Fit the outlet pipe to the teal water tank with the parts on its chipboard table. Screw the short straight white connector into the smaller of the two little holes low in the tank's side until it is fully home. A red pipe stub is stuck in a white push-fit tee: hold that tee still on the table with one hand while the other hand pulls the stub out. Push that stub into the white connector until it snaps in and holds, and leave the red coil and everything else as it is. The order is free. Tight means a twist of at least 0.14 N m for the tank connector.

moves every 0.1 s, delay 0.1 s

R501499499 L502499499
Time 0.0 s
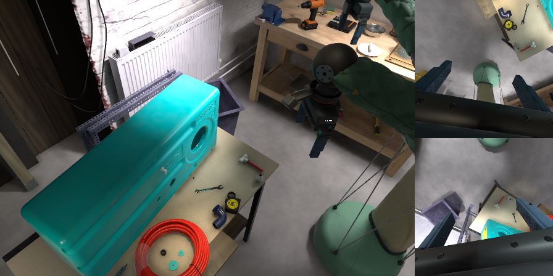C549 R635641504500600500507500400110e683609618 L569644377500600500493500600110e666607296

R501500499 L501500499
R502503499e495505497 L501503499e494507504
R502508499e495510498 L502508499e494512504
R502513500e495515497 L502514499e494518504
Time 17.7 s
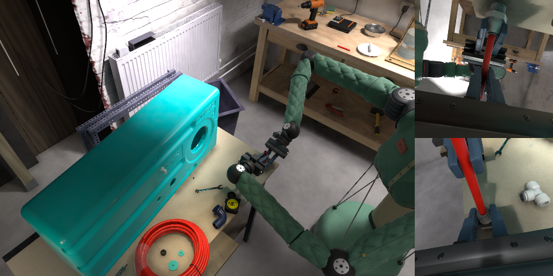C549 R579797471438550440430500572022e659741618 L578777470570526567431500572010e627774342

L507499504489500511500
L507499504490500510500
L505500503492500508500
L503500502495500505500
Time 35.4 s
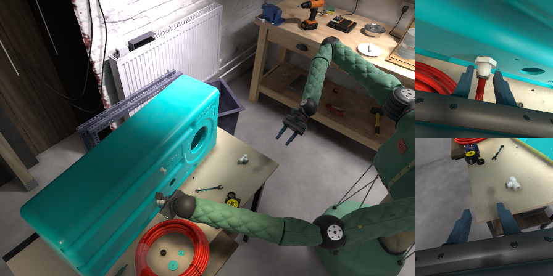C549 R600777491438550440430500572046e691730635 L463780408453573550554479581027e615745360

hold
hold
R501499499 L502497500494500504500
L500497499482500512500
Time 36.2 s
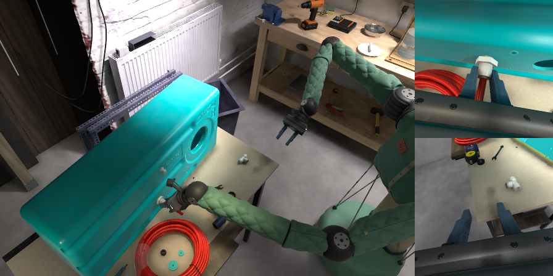C549 R600777491438550440430500572046e691730636 L462780407431571516551532580022e617744350

L501496500464502523500e499492503
L501496501464502523500e498498509
R502498500 L501496501465502522500
L502496502465502521500
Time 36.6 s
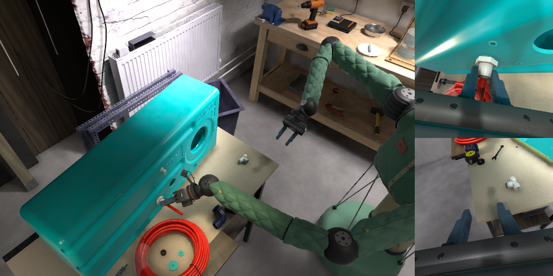C549 R600777491438550440430500572046e691730635 L461779406410541485530582548022e618740346

L502496502469501519500
L502496502475501515500
R501498499 L502497503486501507500
L503498502494501502513
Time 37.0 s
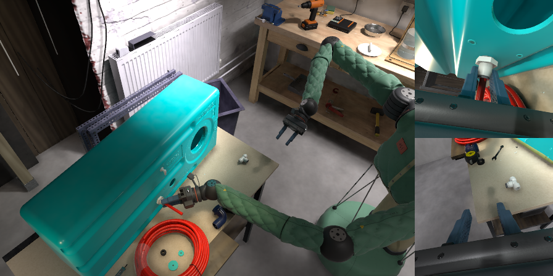C549 R600777491438550440430500572046e691730636 L461778406404511475507599514021e617743349

Le496501511
R501499499
hold
L501498499503500498500
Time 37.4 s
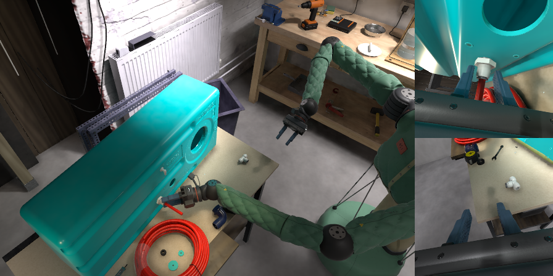C549 R600777492438550440430500572046e691730636 L462778407403507476505599509034e617743350

L500500498514500491500
R501499499 L501501498526500483500
L502500499533500478500
L503499501535500477500e501507502
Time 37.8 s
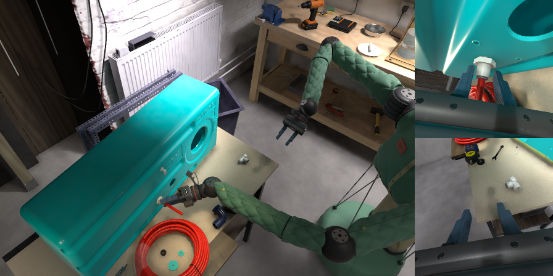C549 R600777491438550440430500572046e691730635 L462779406406529480521592533034e618742348

R501499499 L502500501536500476500
L502502501536501476500
L502499502537501476500
L504500502539500474500
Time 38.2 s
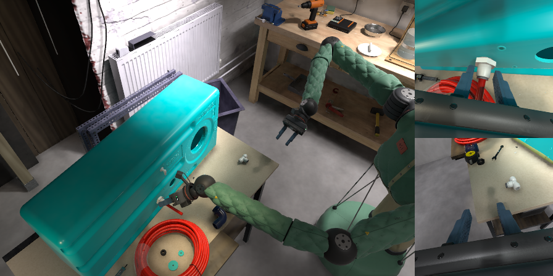C549 R600777491438550440430500572046e691730635 L462780407423564505547552572034e618743347

L504499502540500474500
L504498503536501477500
L505499502528501482465
L506498502517500489500
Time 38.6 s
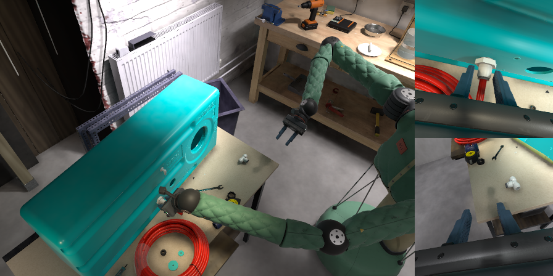C549 R600777491438550440430500572046e691730635 L462780408446574539555496583034e616746356

hold
hold
L504497500498500501500
L502498499488500508500
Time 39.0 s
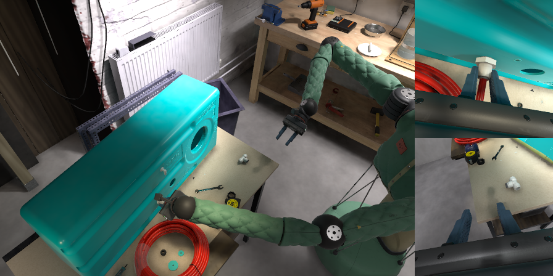C549 R600777491438550440430500572046e691730635 L463780408453572550554478581021e615746361

R501498499 L501498499475500516500
L500498498466500522500
L500497498461501526500
L500497499461501526500e502489490
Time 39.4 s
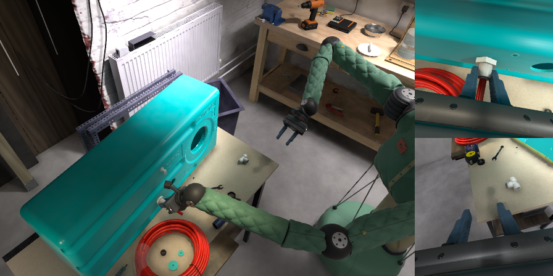C549 R600777491438550440430500572046e691730635 L462780407434572521553524582021e617746352

L501497499463502524500
L501497500464502523500
L501496500464502523500
R502498499 L502496501464502522500
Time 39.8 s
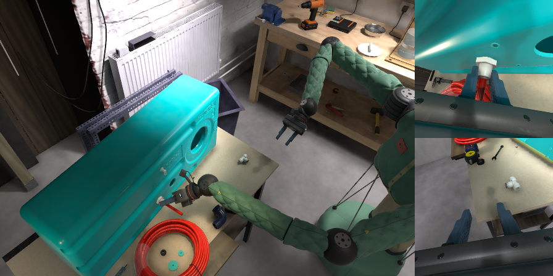C549 R600777491438550440430500572046e691730635 L461779406412545487533579553021e618742346

L502496501467501520500
L502496502472501517500
L502497502481501510500e495505518
L503498502491501504500
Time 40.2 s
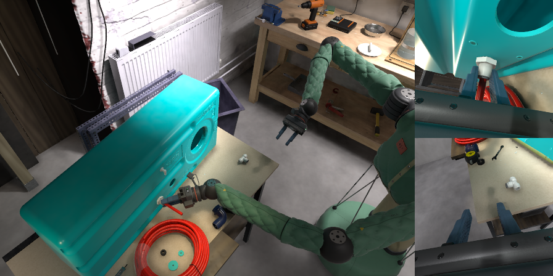C549 R600777491438550440430500572046e691730635 L461778406404510475507599513021e618746349

hold
hold
L503499502499501500514
hold
hold
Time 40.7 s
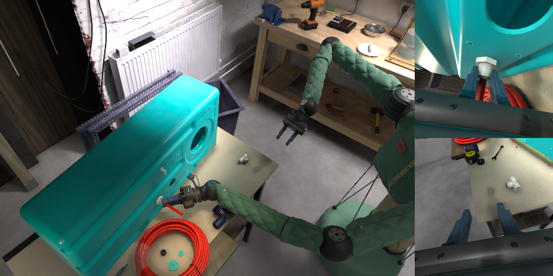C549 R600777491438550440430500572046e691730636 L461778406403507475505599509021e617745350

hold
L501497500500500499500
L501498499509500494500
L501499499521500486500
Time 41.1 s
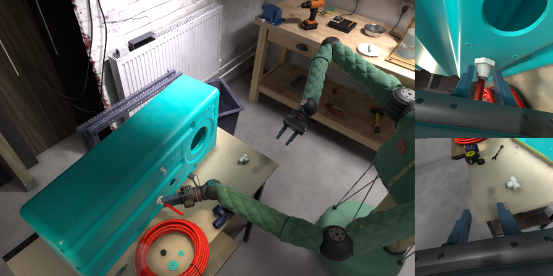C549 R600777491438550440430500572046e691730636 L462779407404509475507599510035e617745350

L502500499530500480500
L502500501534501478500e499495502
L502500500535500477500
L502499500535500477500
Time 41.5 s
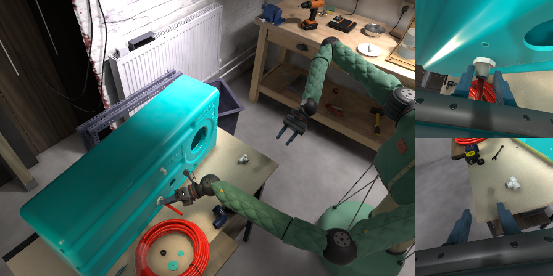C549 R600777491438550440430500572046e691730635 L462779407411545487533580550035e618743347

L503501502536501477500
L503501502536501476500
L504499502538500474500
L505499503536500476500
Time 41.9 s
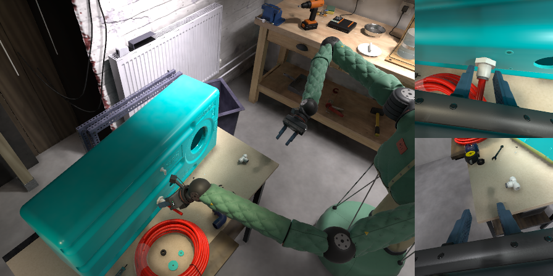C549 R600777491438550440430500572046e691730635 L462780407432571519553529580035e618744348

L504498502531500480500
L504499502521501487465
hold
L504498499503500499500
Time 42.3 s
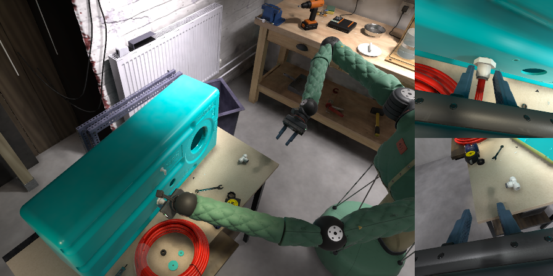C549 R600777491438550440430500572046e691730635 L463780408451573548555483582029e615745359

hold
hold
hold
L503497500493500505500
L502497499481500513500
